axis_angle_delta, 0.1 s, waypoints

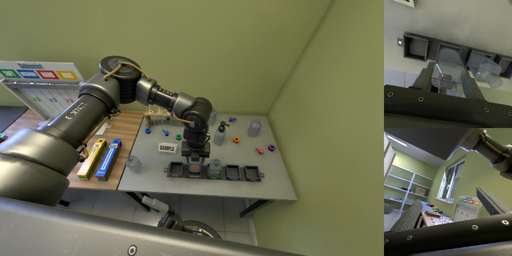R 155 172 265, 14 85 50, 78 -41 47, 110. L 425 44 127, 0 0 -100, 10 -100 0, 54. Base. Head 9 51. Camera 126 12 721, 63 10 -77, 15 -99 0

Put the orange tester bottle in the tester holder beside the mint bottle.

right position: 0.0 0.0 0.0; rotation: 0.87 -0.49 0.09 0.4
left position: -0.1 -0.1 -2.5; rotation: -0.29 0.68 -0.67 0.4; gripper: 5.1
